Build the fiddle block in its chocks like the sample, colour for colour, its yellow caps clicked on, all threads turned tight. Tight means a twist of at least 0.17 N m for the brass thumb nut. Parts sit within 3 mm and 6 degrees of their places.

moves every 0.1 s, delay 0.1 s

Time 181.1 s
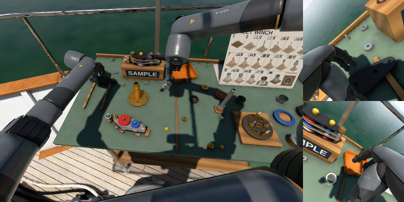C554 R522611371500600500526500597071t517487622i529605624m506544575r487540567e585520310 L425642398500600500492500400068t516496624i527411625m506411625r487460566e414588285 E490554

L501505500
L500505500500501500500
L500505500
L500505500
L500505500
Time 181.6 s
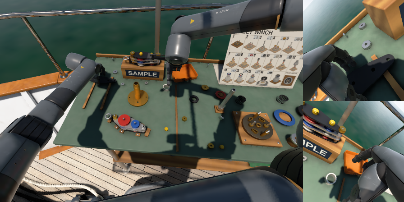C554 R522611371500600500526500597071t517487622i529605624m506544575r487540567e585520310 L425645398500600500491500400068t516496624i527411625m506411625r487460566e415588285 E490554

L500505500
L500505500
L500504500
hold
hold
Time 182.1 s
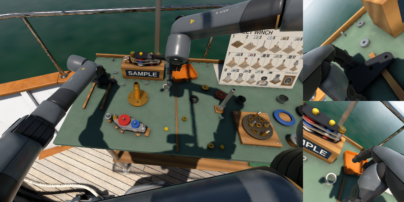C554 R522611371500600500526500597071t517487622i529605624m506544575r487540567e585520310 L425647398500600500491500400068t516496624i527411625m506411625r487460566e416588286 E490554

L500499499
L500498500t501497500i500503500m500503500
L499497500t501495500i499505500m500505500
Lt500495500i499505500m500505500
Lt500495500i499505500m500505500
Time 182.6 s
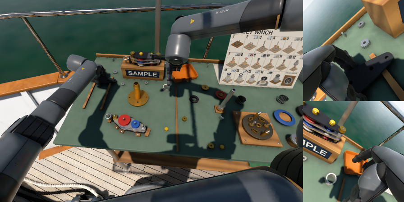C554 R522611371500600500526500597071t517487622i529605624m506544575r487540567e585520310 L425647398500600500491500400061t517493624i527415625m506415625r487460566e416588285 E490554

L500500500t500495500i500505500m500505500
Lt500496500i500505500m500505500
Lt500501500i500505500m500499500
Lt500499500i500501500m500501500
Lt500491500i500502500m500504499r500500499
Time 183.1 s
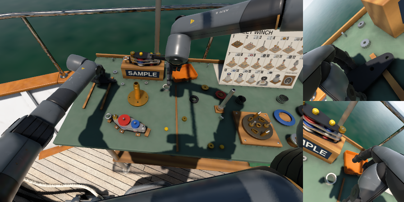C554 R522611371500600500526500597071t517487622i529605624m506544575r487540567e585520310 L425647398500600500491500400055t517491624i526421625m506417625r487460566e416588285 E490554

Lt501483498i500505499m500508498r500500497
L500499500t501479498i499508499m500509498
L500491500t501481498m500509498r500500497
L501481499t501481498i499510499m500511498r500500497
L504471495r500500497
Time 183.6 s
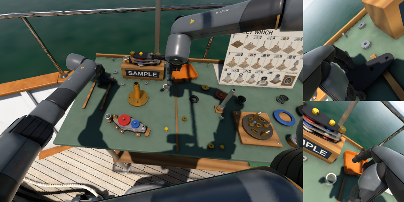C554 R522611371500600500526500597071t517487622i529605624m506544575r487540567e585520310 L425644398500600500491500400052t517488624i526421624m506418625r487460563e415588285 E490554

L509466488500501500500r500500497e481499490
L518473474500503500500
L527485461500505499500r500499497
L531491454499505499500
L531490454499505499500
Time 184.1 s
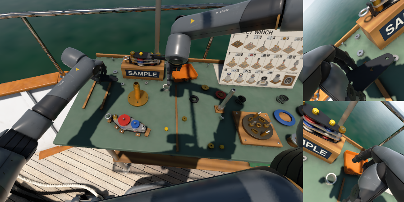C554 R522611371500600500526500597071t517487622i529605624m506544575r487540567e585520310 L433631385500600501486501401052t516488624i526422625m506419625r487459558e406591276 E490554

L532490454499506499500t502480497r500499499
L533490453499506499500
L532490453499506500500
L532491454499506500500
L531492454499505499500
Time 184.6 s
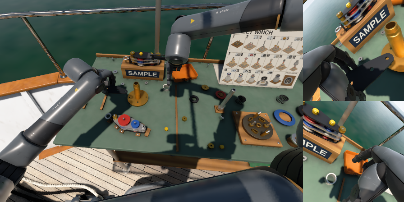C554 R522611371500600500526500597071t517487622i529605624m506544575r487540567e585520310 L450625361501600501477502403052t517488624i526422625m506418625r487458557e400599262 E490554

L532494453499505499500
L532497452499506499500
L532499453499506499500e498506482
L531499454499506500500
L527500460499505500500
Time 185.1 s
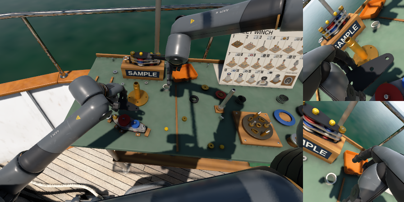C554 R522611371500600500526500597071t517487622i529605624m506544575r487540567e585520310 L466622336502600501468502405052t517488624i526422625m506418625r487458557e398603250 E490554

L518508473
L508515487499502499500
L502511496
L500504500
hold
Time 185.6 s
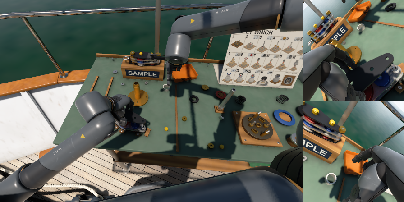C554 R522611371500600500526500597071t517487622i529605624m506544575r487540567e585520310 L472626326502600501464501407052t517488624i526422625m506418625r487458557e399606244 E490554

L501500500
L501500499
L500503496
L499505493
L498506493499500500500
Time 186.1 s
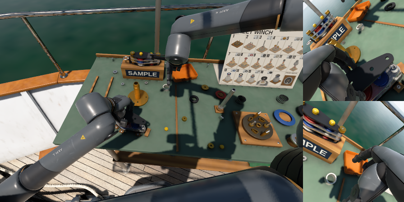C554 R522611371500600500526500597071t517487622i529605624m506544575r487540567e585520310 L472627325502600500464501407052t517488624i526422625m506418625r487458557e399606243 E490554

L499506495
L499505499
L499505501
L499505501
L500505501
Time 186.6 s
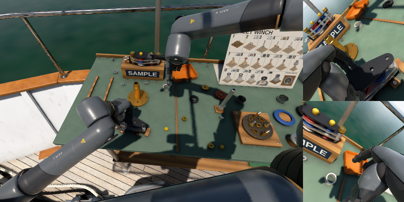C554 R522611371500600500526500597071t517487622i529605624m506544575r487540567e585520310 L471630324502600499464500407052t517488624i526422625m506419625r487458557e398606241 E490554

L500504500
L500504499
hold
L500501500
hold
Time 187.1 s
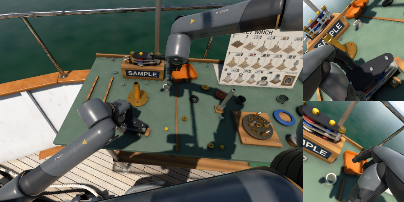C554 R522611371500600500526500597071t517487622i529605624m506544575r487540567e585520310 L471632324503600500464500407052t517488624i526422625m506419625r487458557e398606240 E490554

hold
L501503500
L501506500
L501505499
hold
hold
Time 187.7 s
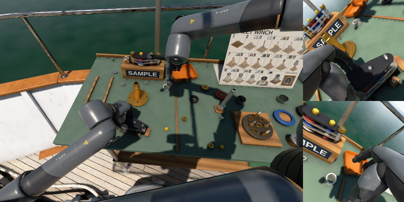C554 R522611371500600500526500597071t517487622i529605624m506544575r487540567e585520310 L472634324502600499464500407052t517488624i526422625m506419625r487458557e399607240 E490554

L500501500t501490499i500505499m500505499
Lt501500500i500501500m500501500
Lt500501500i500499500m500499500
Lt500501500i500498500m500498500
Lt500501500i500498500m500498500
Lt500502500i500497500m500497500
Lt500506500i501492500m500493500r500501504
Lt500505500m500495500r500502506
Lt500503500r500502506
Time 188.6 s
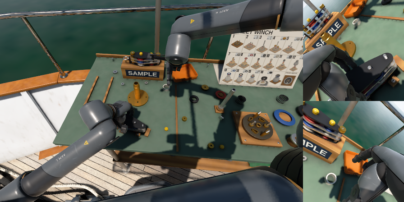C554 R522611371500600500526500597071t517487622i529605624m506544575r487540567e585520310 L472634324503600499464500407062t517493624i527416625m506413625r487458558e399607240 E490554

Lr500500505
Lr500500504
hold
hold
hold
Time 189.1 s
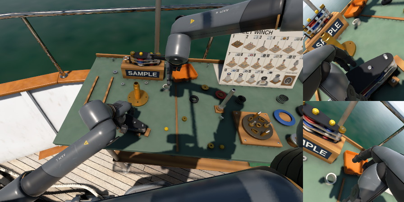C554 R522611371500600500526500597071t517487622i529605624m506544575r487540567e585520310 L472634324503600499464500407068t517496623i527412625m506411625r487460566e399607240 E490554

L500496500
L500490500
L501483500501500501500
L501478500501500502500
L501477500
L500481500
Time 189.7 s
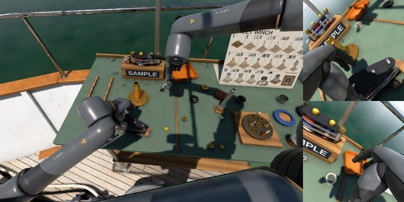C554 R522611371500600500526500597071t517487622i529605624m506544575r487540567e585520310 L472626324501600501464501407068t517496623i527412625m506411625r487460566e399606243 E490554

L500488500500499501500
L500495500
hold
hold
hold
hold
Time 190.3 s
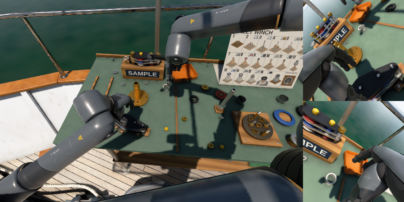C554 R522611371500600500526500597071t517487622i529605624m506544575r487540567e585520310 L472622324500600501464500407068t517496623i527412625m506411625r487460566e399605245 E490554

Li500499500m500501500
Lt500504501i500495501m500511498
Lt500510500i501489501m500533482
Lt500514498i501486499m500540464
Lt501512498i501490498m500530460
Lm500512474
Lm500503489
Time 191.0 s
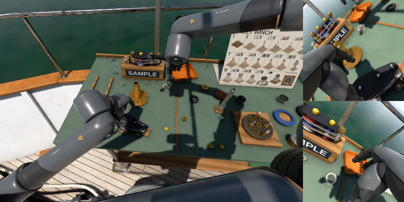C554 R522611371500600500526500597071t517487622i529605624m506544575r487540567e585520310 L472622324500600501464500407069t517510623i529397624m506453590r487460566e399605245 E490554

Lm500501494
Lm500500495
L506499500500501500500t500495501i499510501
L516497501500503500500t500489502i499515501
L529498501500504500500t500489501i499514498
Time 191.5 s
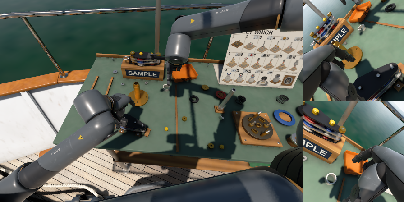C554 R522611371500600500526500597071t517487622i529605624m506544575r487540567e585520310 L473622324500600500463500407064t517510623i528402625m506456575r487460566e400606247 E490554

L542502501500506500500t499489499i499512490
L550506501500507500500t499489494i499513485
L555508500500508500500t500487486i499511488
L556509498500509500500t500488486i499510494e531502526
L555510496500509500500t501490490i500503498e531501523
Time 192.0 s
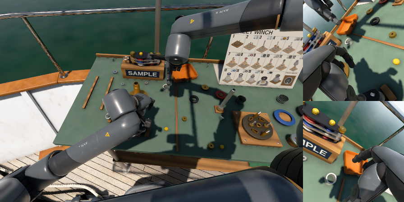C554 R522611371500600500526500597071t517487622i529605624m506544575r487540567e585520310 L498624324500600500452500412032t517488614i527424610m506456575r487460566e415609261 E490554

L554511493500508499500t500493497e531502518
L554512489500508499500t500498499i499505499
L553511485501509499500t500499499i500502500
L552511482501509500500t500499499
L551511480500508500500t501493499i500504499m500500498r500500498
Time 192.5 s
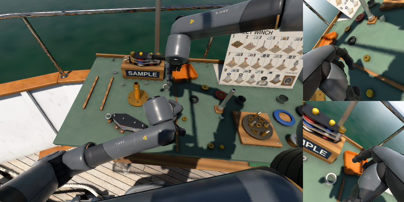C554 R522611371500600500526500597071t517487622i529605624m506544575r487540567e585520310 L524629319500600500440500420022t517481608i526430608m506456575r487460566e429610268 E490554

L550511478500508499500t500500501i500501500m500500501r500500501
L550510476500508499500t500497499i500503499m500500499r500500499
L549508475500508499500t499501500i500497501m500500501r500500501e530491511
L546507475500508499500e525481523
L542507477501507499500e523474529
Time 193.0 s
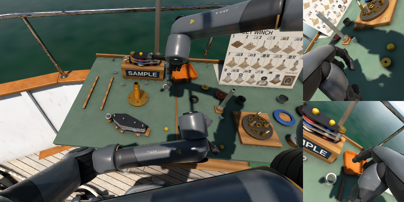C554 R522611371500600500526500597071t517487622i529605624m506544575r487540567e585520311 L552634307500600500428500430017t518477607i526431608m506456574r487460566e448608272 E490554

L531511483500505499500e518476524
L515516492e507483516
L503515498e500490509
L498508500
hold
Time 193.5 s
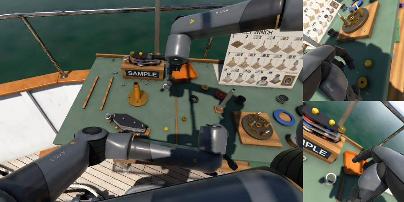C554 R522611371500600500526500597071t517487622i529605624m506544575r487540567e584520310 L566641299500600500423500436019t517478607i526429609m506456575r487460567e455598283 E490554

hold
hold
L501501500
L500502499e500496504
L500503498e500493507
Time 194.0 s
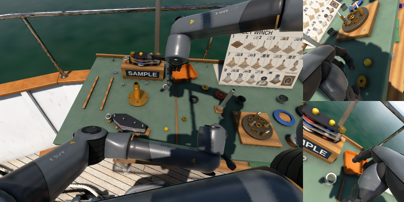C554 R522611371500600500526500597071t517487622i529605624m506544575r487540567e584520310 L566642299500600500423500436019t517478607i526429609m506456575r487460567e455598283 E490554

L500504498501500500500e500493507
L500505498e500494505
L500504499e500494505
L500504499e500494505
L500504499e501494505
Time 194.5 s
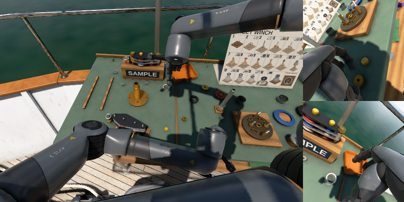C554 R522611371500600500526500597071t517487622i529605624m506544575r487540567e585520310 L566644298500600500423501436019t517478607i526429609m506456575r487460567e455594286 E490554

L500504500e501493505
L500505500e501493505
L500505500e501494505
L500504500e501494505
L499504500e500495503
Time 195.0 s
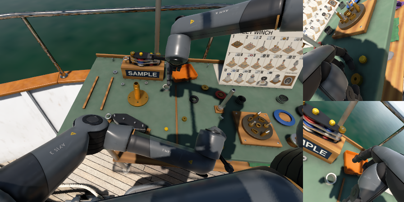C554 R522611371500600500526500597071t517487622i529605624m506544575r487540567e585520310 L566647297500600500423500437019t517478607i526429609m506456575r487460567e455591289 E490554

L499505500e500498501
hold
L500502500
hold
hold
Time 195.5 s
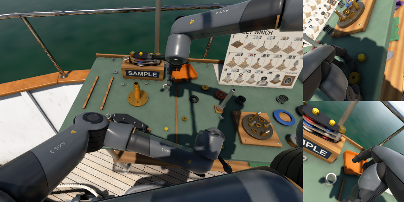C554 R522611371500600500526500597071t517487622i529605624m506544575r487540567e585520310 L566649297500600500423500437019t517478607i526429609m506456575r487460567e456590289 E490554

hold
L500499499
L500500497
L500500496
hold
hold
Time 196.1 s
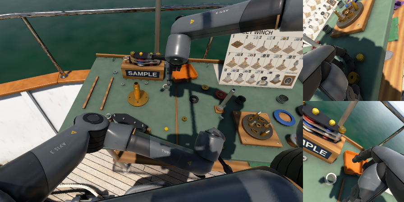C554 R522611371500600500526500597071t517487622i529605624m506544575r487540567e585520310 L566649296500600500423500437019t517478607i526429609m506456575r487460567e456590289 E490554

hold
hold
hold
hold
hold
hold
hold
hold
hold
hold
L499500499
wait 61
L500500501
hold
hold
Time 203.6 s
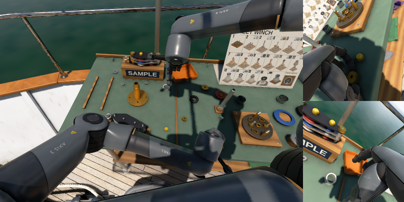C554 R522611371500600500526500597071t517487622i529605624m506544575r487540567e585520310 L566649296500600500423500437019t517478607i526429609m506456575r487460567e455590289 E490554

hold
hold
hold
hold
hold
hold
L500500499
hold
hold
hold
hold
hold
hold
hold
hold
hold
hold
hold
hold
hold
hold
hold
hold
hold
hold
hold
hold
hold
hold
hold
hold
L500499500
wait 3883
L500500500
L500501501500501499500
L500502502
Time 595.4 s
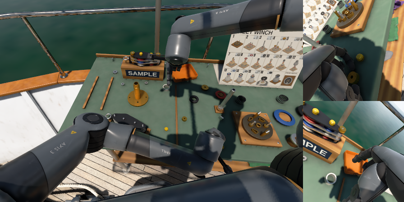C554 R522611371500600500526500597071t517487622i529605624m506544575r487540567e585520310 L566649296500600500423500437019t517478607i526429609m506456575r487460567e456590289 E490554

L500503502500500500500
hold
L500502501
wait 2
L499500500
L500498500t500498500i500502501
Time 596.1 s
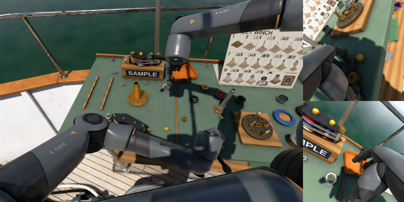C554 R522611371500600500526500597071t517487622i529605624m506544575r487540567e585520311 L566649297501600500422501437019t517478607i526430608m506456575r487460567e455590289 E490554

Lt500495500i499504500
L500499500i499505500
Li499505500
Lt500498500i499505500
Li499505500
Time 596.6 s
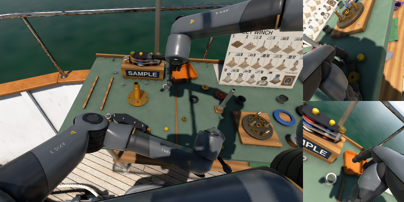C554 R522611371500600500526500597071t517487622i529605624m506544575r487540567e585520310 L566649297501600500422501437011t517473607i526436609m506456575r487460567e455590289 E490554

Lt500502500i500501500
Lt501499499i500502498m500500499r500500499
Lt501496499i500503498m500500497r500500497
hold
L500499500t501495499i500505499m500500497r500500497
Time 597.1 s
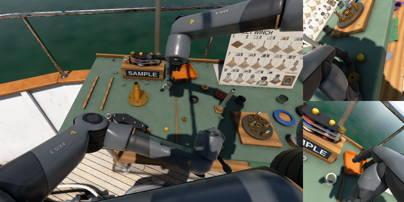C554 R522611371500600500526500597071t517487622i529605624m506544575r487540567e585520310 L566649297501600500422501437010t517473607i525438608m506456573r487460565e455590289 E490554

L500492500m500500497r500500497
L500483500t501495498i500506498m500500497r500500497
L495472504500498500500m500500497r500500497e496480514
L488468508500495500500m500500497r500500497e491476517
L474476515500489500500e479486512
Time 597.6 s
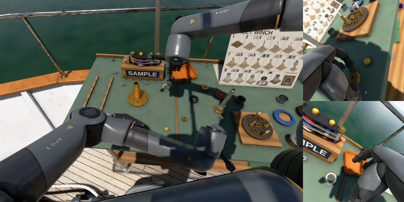C554 R522611371500600500526500597071t517487622i529605624m506544575r487540567e584520310 L564641298501600500424501436009t517472607i525438609m506456568r487460560e454587292 E490554

L460489521500484500500m500500497r500499498e468498505
L452494524500482500500e463502501
L452494524500482500500e463502498
L452493522500482500500m500499498r500499499e465507493
L453492520501482501500e466508490
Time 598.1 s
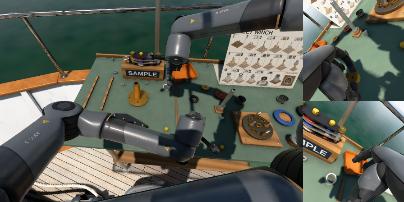C554 R522611371500600500526500597071t517487622i529605624m506544575r487540567e585520310 L543634309501600500445501416008t517472607i525438609m506456565r487459557e438584295 E490554

L452490519501482501500e467504491
L452489519500482501500e468499492
L450489518500481500500e468498491
L451488516500481500500e469497490
L450489514500482501500e470497488
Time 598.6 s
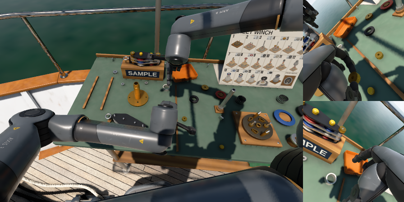C554 R522611371500600500526500597071t517487622i529605624m506544575r487540567e585520310 L517629320501600501477501403009t517472607i525438609m506455563r487458557e420585290 E490554

L449490512500482501500e470497486
L449494509500482501500e470498483
L449497506500482500500e471498481
L448498505501482500500e471497479
L447499504501482501500e472496478
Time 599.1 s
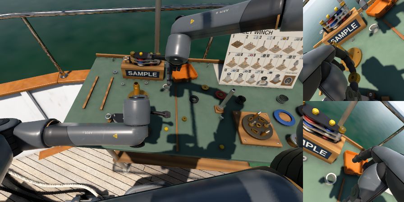C554 R522611371500600500526500597071t517487622i529605624m506544575r487540567e585520310 L487625326501600501513501401009t517472607i525438609m506455563r487458557e400583279 E490554

L447499502500481501500e474494477
L448499501500482501500e475493476
L450498501500483501500e477492477
L455498501500485500500e480492479
L471505500500490500500
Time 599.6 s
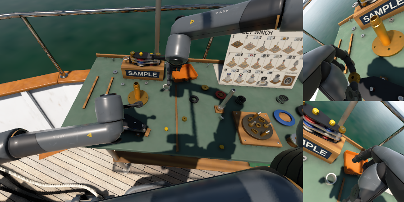C554 R522611371500600500526500597071t517487622i529605624m506544575r487540567e585520310 L462625327500600501542501409009t517472607i525438609m506455563r487458557e389580268 E490554

L486512499500495501500
L496510500
hold
hold
hold
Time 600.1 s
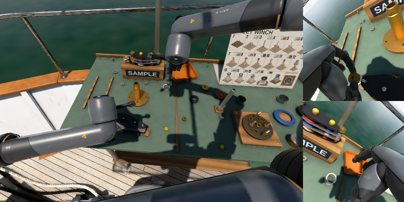C554 R522611371500600500526500597071t517487622i529605624m506544575r487540567e585520310 L456628327500600501548501412009t517472607i525438609m506455563r487458557e386580264 E490554

hold
Le503509495
L501500499e506519490
L502501499t500496499r500499500e508524488
Le508520490
hold
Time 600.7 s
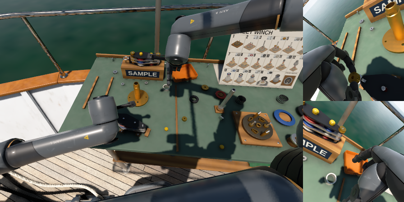C554 R522611371500600500526500597071t517487622i529605624m506544575r487540567e585520310 L456628327500600501548501412009t517472607i525438609m506455563r487458557e388586260 E490554

hold
hold
Lt501494498i499508496
L502502500t502490496i499511494m500500501
L503504500
L503505501499501500500t502490496i499512494
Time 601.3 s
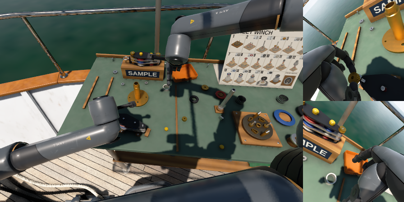C554 R522611371500600500526500597071t517487622i529605624m506544575r487540567e585520310 L457629327500600501548501412008t516471607i525438609m506455564r486457557e390589259 E490554

L503505501m500500499
L503504501
L502504501500500499500
L500504501
L498505501
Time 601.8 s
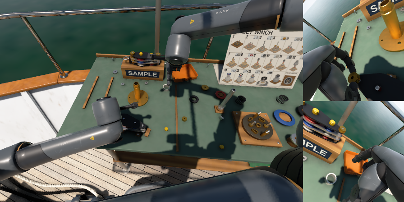C554 R522611371500600500526500597071t517487622i529605624m506544575r487540567e585520310 L458631328500600500548500412008t516471607i525438609m506455563r486457557e391590260 E490554

L498505500
L500506500
L500506500
L500505500
hold
